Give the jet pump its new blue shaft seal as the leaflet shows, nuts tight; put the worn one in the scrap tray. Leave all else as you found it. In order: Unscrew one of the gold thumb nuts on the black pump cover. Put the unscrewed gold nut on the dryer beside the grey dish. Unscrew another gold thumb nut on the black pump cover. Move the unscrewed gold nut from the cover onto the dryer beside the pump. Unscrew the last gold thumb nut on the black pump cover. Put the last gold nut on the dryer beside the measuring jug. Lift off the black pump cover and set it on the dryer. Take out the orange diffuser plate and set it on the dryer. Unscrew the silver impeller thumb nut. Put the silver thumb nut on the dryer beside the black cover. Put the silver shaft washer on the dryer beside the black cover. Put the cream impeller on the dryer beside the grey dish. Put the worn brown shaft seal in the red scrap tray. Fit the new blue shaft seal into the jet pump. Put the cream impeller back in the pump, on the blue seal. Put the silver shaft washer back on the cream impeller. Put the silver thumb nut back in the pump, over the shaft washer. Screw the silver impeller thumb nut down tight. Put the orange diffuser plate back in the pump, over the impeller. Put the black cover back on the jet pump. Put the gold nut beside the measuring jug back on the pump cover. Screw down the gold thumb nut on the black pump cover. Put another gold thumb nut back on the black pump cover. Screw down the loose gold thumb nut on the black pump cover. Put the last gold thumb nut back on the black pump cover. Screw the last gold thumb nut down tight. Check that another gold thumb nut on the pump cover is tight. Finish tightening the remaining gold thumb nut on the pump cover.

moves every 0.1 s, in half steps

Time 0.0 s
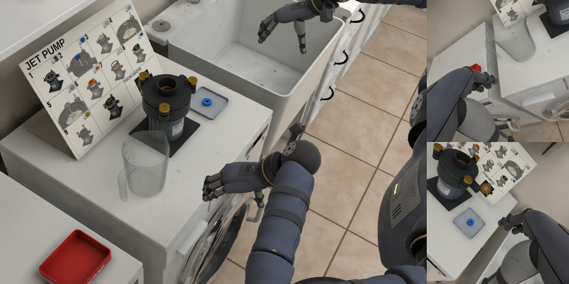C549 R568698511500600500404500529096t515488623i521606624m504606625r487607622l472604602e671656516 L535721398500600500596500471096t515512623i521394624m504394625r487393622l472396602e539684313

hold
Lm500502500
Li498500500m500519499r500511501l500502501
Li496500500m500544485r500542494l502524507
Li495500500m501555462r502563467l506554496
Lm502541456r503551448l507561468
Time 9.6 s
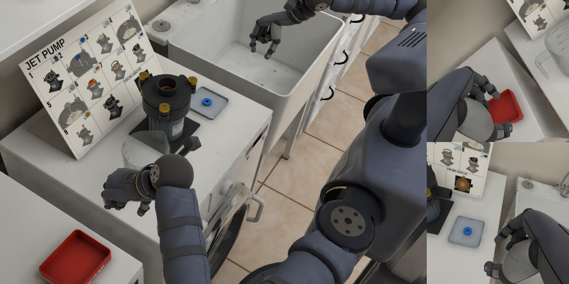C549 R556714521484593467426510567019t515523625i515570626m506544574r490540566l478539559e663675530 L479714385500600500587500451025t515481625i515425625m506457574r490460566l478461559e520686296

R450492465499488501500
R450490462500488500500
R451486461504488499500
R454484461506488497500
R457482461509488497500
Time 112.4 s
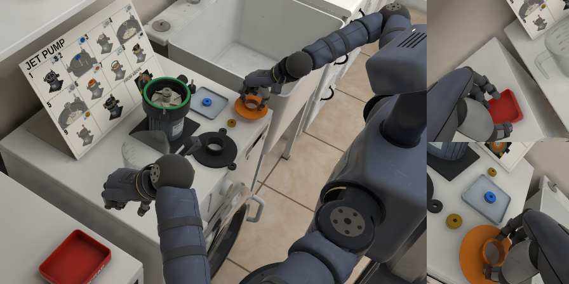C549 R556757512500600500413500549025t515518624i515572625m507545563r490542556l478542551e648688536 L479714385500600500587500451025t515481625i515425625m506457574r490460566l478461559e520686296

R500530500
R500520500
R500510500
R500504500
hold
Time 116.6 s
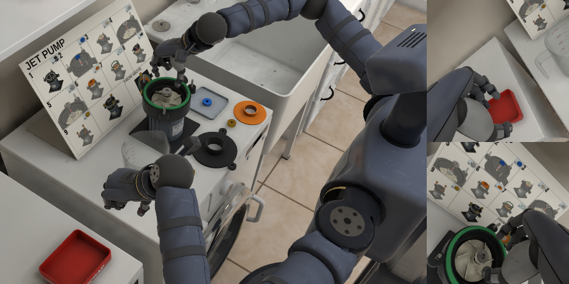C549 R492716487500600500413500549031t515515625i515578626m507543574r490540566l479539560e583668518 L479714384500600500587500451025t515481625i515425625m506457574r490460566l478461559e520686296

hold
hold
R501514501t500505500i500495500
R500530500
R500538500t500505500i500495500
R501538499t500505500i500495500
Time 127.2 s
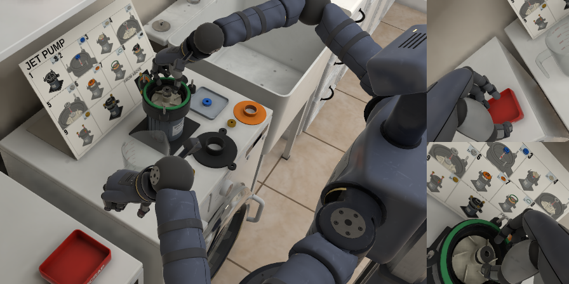C549 R493726491500600500413500549021t516521625i515570625m507544574r490540566l479539560e584673521 L479714384500600500587500451025t515481625i515425625m506457574r490460566l478461559e520686296

R533502465t498504499
R497498459t500500499
R478498454t501499500e468494475
R474500453i502494500e464494471
R454500481i503488499e464500471 L500500494
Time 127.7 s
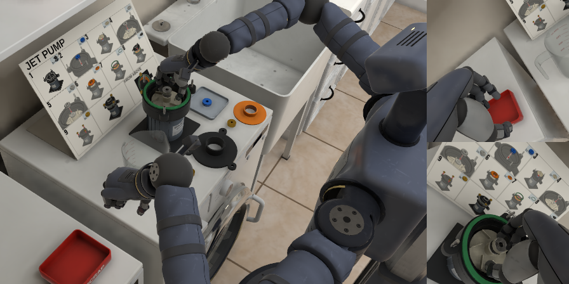C549 R494726482500600500413500550022t515524624i514577626m507544574r490540566l479539560e581672518 L479714385500600500587500451025t515481625i515425625m506457574r490460566l478461559e520686296

R442498520i502488499e468506475
R467498540i500498500e492504494
R505500543i499501500 L500500506
R522500543i499503500
R526500544
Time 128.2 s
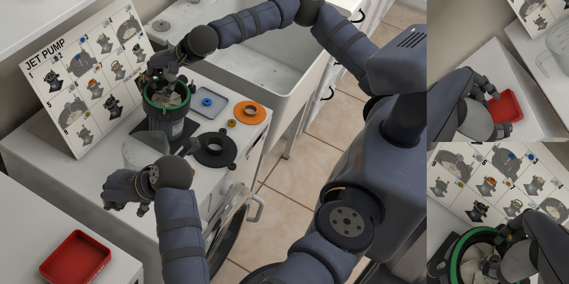C549 R488726487500600500413500549020t522521625i515568625m507544574r490540566l479539560e580673518 L479714384500600500587500451025t515481625i515425625m506457574r490460566l478461559e520686296

R546502520t492505499
R560504487t492510499
R535502464t497504499
R497498459t499501500e483488485
R478498454t501499500
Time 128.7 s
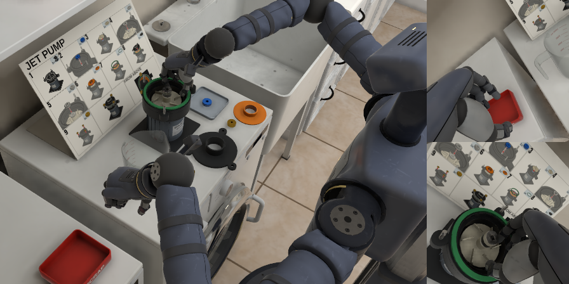C549 R497726487500600500414499550020t514525624i514575626m507544574r490540566l479539560e585672521 L479714385500600500587500451025t515481625i515425625m506457574r490460566l478461559e520686296

R473498451i502494500
R455500479i503489499 L500502494
R442498520i502489499
R468500542i500498500 L501498501
R505502543i499501500 L500498506
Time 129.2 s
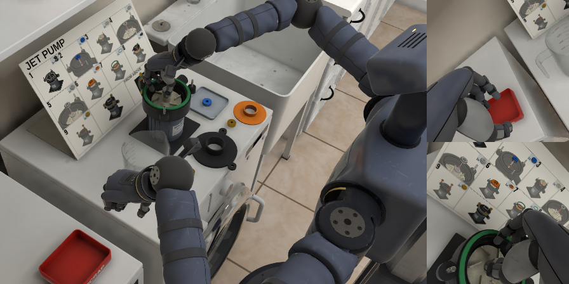C549 R486726485500600500413500549017t516524624i516567625m507544574r490540566l479539560e578673515 L479714384500600500587500451025t515481625i515425625m506457574r490460566l478461559e520686296

R522500543
R526500544t494501500
R546502520i500501500e535492525
R558504483t494510499e533486521
R533500463t499503499 L499502501
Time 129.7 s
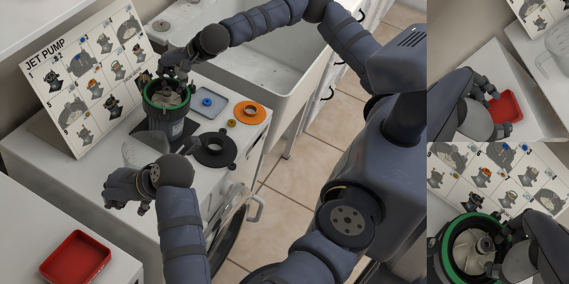C549 R496726490500600500413500549019t514523624i515570625m507544574r490540566l479539560e586672522 L479714385500600500587500451025t515481625i515425625m506457574r490460566l478461559e520686296

R497498459t501500500
R480498456
R477502456i501493500
R459502486i501488499
R443498524i501492499
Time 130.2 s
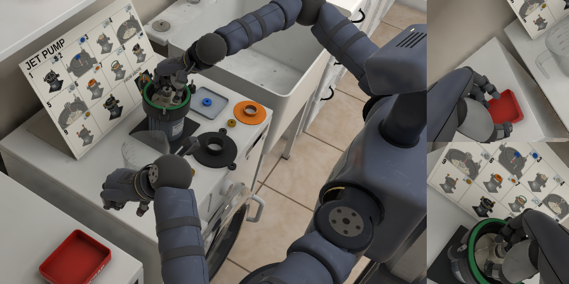C549 R491726482500600500413500549019t515523624i515570626m507544574r490540566l479539560e579673517 L479714384500600500587500451025t515481625i515425625m506457574r490460566l478461559e520686296

R467498540i500499500
R503502541e518500516
R520500541i500502500e528496523
R526500542t495503500i500501500e531496523
R543502517t493509499
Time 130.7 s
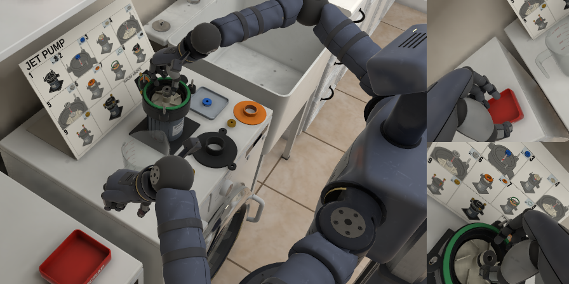C549 R490725491500600500413500549025t517517625i515569625m507544574r490540566l479539560e582673519 L479714384500600500587500451025t515481625i515425625m506457574r490460566l478461559e520686296

R557502482t496510499
R533500463t499503499
R498498458t501499500
R480500456
R476500454i502493499
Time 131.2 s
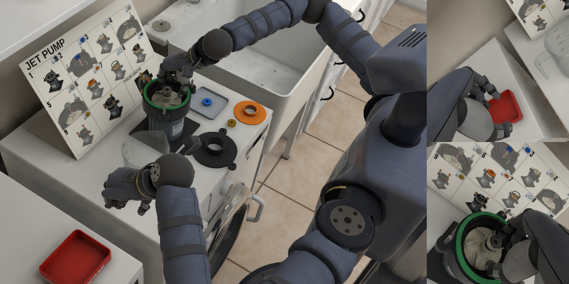C549 R495726485499600500413499550023t514524624i513580626m507544574r490540566l479539560e583673519 L479714385500600500587500451025t515481625i515425625m506457574r490460566l478461559e520686296

R457500483i502488499e465500472
R443498521i501490499e474502478
R468500542i500498500
R505502543i499501500
R520500541i499503500
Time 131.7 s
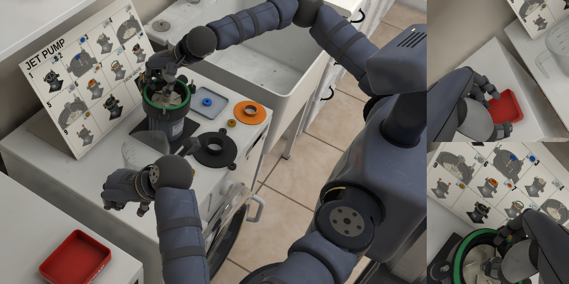C549 R487726487500600500413500549020t520521625i515568625m507544574r490540566l479539560e579673517 L479714384500600500587500451025t515481625i515425625m506457574r490460566l478461559e520686296

R520500541
R515502516t493508499i500501500
R512504480t496510498
R508504468t498507499
R505500476
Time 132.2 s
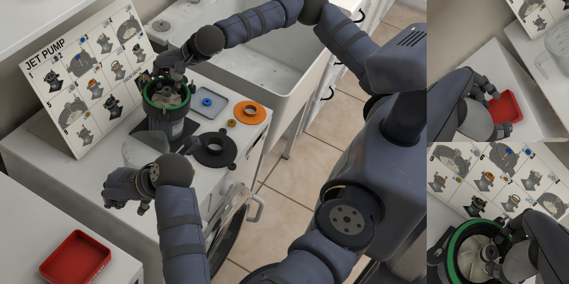C549 R492726488500600500413500549017t513525624i515570625m507544574r490540566l479539560e582673519 L479714385500600500587500451025t515481625i515425625m506457574r490460566l478461559e520686296

Rt501500500
Rt502498500
Rt502497501
hold
hold
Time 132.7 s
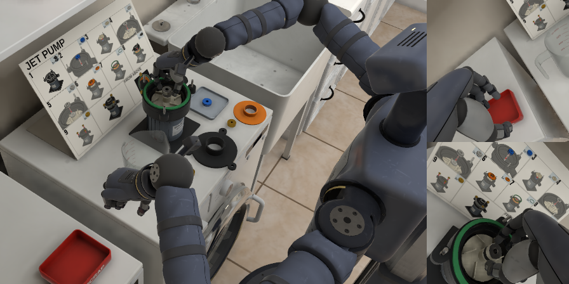C549 R492726487500600500413500549018t515524624i515570625m507544574r490540566l479539560e582673519 L479714385500600500587500451025t515481625i515425625m506457574r490460566l478461559e520686296

hold
hold
hold
hold
R500502503
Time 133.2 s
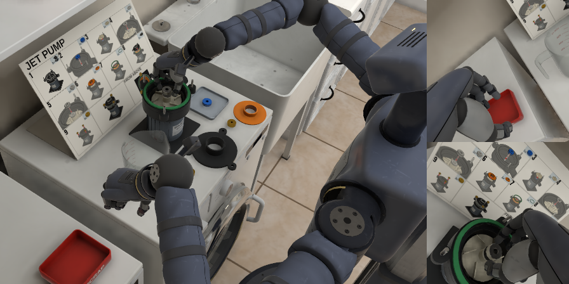C549 R492726487500600500413500549018t515524625i515570625m507544574r490540566l479539560e582673519 L479714385500600500587500451025t515481625i515425625m506457574r490460566l478461559e520686296

hold
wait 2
Rt500506500i500496500
hold
Rt500506500i500496500
Rt500501499i500495500
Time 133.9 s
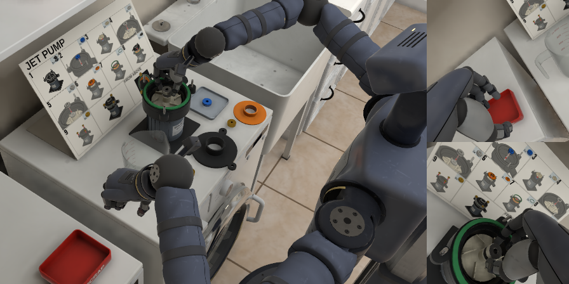C549 R492726487500600500413500549012t515528625i515566625m507544574r490540566l479539560e582674519 L479714384500600500587500451025t515481625i515425625m506457574r490460566l478461559e520686296

hold
Rt500502499i500499500
Rt501510498i501494498m500499499r500500499l500500499
Rt502516496i502489496m500500497r500500497l500500497
Rt502520495i502484495l501500497
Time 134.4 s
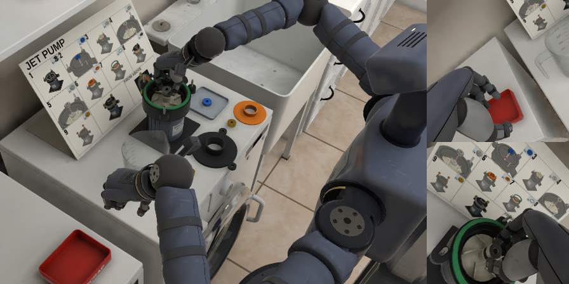C549 R492726487500600500413500549010t515529624i515564625m507544573r490540565l479539559e582674519 L479714384500600500587500451025t515481625i515425625m506457574r490460566l478461559e520686296

Rm500500497r500500497
Rt502518495m500500497r500500497l501501497
Ri503485495m500500497r500500497
R500498500m500500497r500500497l500500498
R500494500m500500497r500500497l500500498
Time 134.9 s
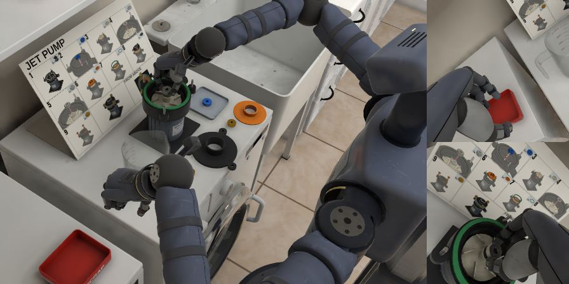C549 R492726487500600500413500549009t515530624i516564625m507544568r491540560l479540555e582674519 L479714384500600500587500451025t515481625i515425625m506457574r490460566l478461559e520686296

R500492500
R500490500m500500497r500501498l500501498
R500492500
Rm500500497r499501498l500501498
hold
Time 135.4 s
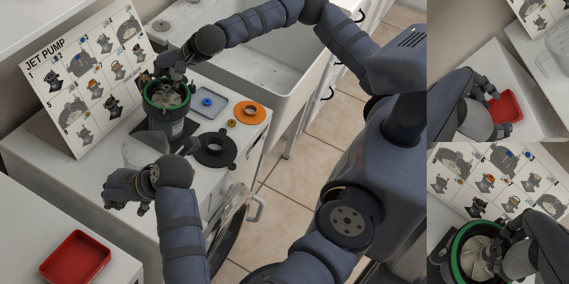C549 R492724487500600500413500549009t515530624i516564625m507544564r490541557l479541552e582673519 L479714384500600500587500451025t515481625i515425625m506457574r490460566l478461559e520686296

hold
R500480500m500501499r500502499l500501500e499484496
R502460496e504472496
R515448475
R532452450
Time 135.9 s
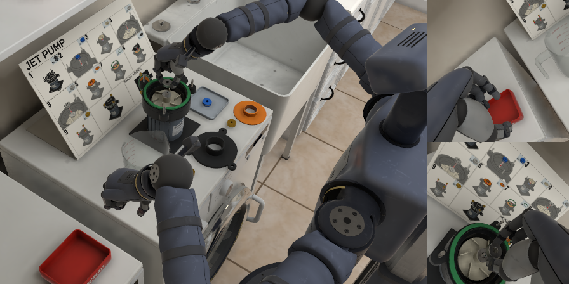C549 R493718485500600500413500549009t515530624i516564625m507545562r490543556l478542551e583668518 L479714385500600500587500451025t515481625i515425625m506457574r490460566l478461559e520686296

R546470426
R553490414
R554504409e485482481
R551512415e481484477
R543542432e476504481
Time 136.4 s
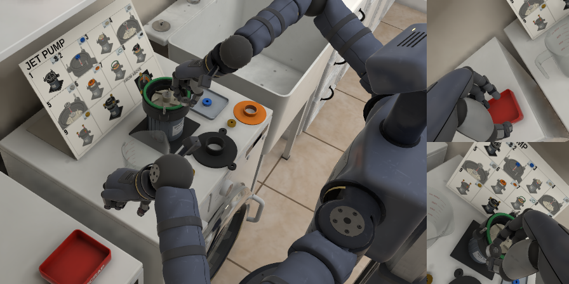C549 R505714466499600500413499549009t515530624i516564625m507545562r490543556l478542551e580663514 L479714384500600500587500451025t515481625i515425625m506457574r490460566l478461559e520686296

R531574451e473528487
R515594475e475542491
R504602493e482550498
R501606499
R501606499
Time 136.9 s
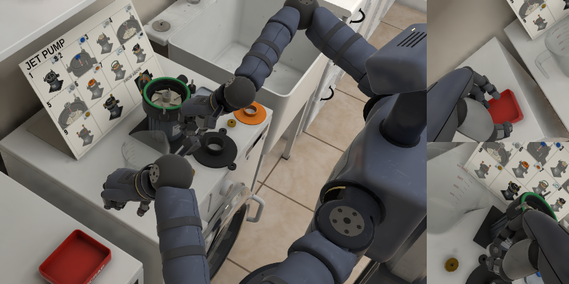C549 R510739457500600500413500549009t515530624i516564625m507545562r490543556l478542551e574674512 L479714385500600500587500451025t515481625i515425625m506457574r490460566l478461559e520686296

R500604500
R500596500e487552493
R500574500
R501550501
R501530501
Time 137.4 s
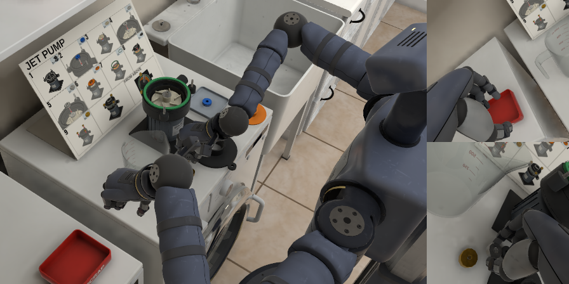C549 R510761457500600500413500549009t515530624i516564625m507545562r490543556l478542551e571687511 L479714384500600500587500451025t515481625i515425625m506457574r490460566l478461559e520686296

R500520500
R500510500
Rt503517495
hold
hold
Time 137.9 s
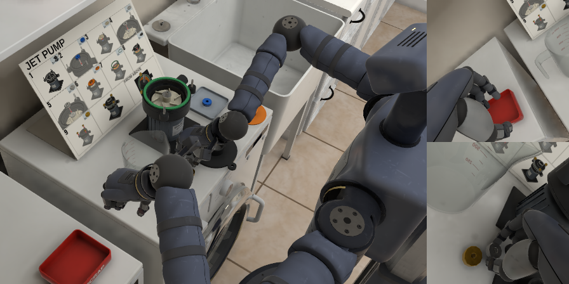C549 R510764457500600500413500549009t515530624i516564625m507545562r490543556l478542551e571689511 L479714384500600500587500451025t515481625i515425625m506457574r490460566l478461559e520686296

Rt501509498i500492498
Rt499500500i500499500
Rt499499500i500501500
Rt500497500i501503500
Rt500497500i501504500
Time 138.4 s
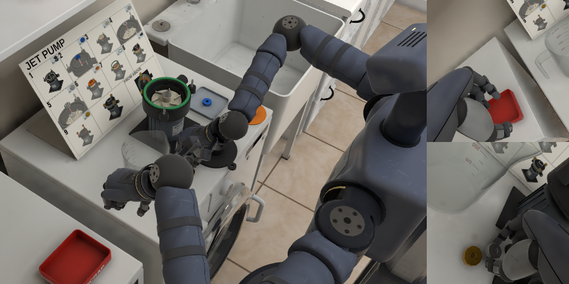C549 R510764457500600500413500549013t515528625i516566626m507545562r490543556l478542551e571689511 L479714384500600500587500451025t515481625i515425625m506457574r490460566l478461559e520686296

Rt500492500i500508500m500499503r500499502l500499501
Ri499505500m500499506r500497503l501498505
Ri499503500r500498506l500499503
Rm499500506r500499504l501499505
Rm499500506r500500503l500499504
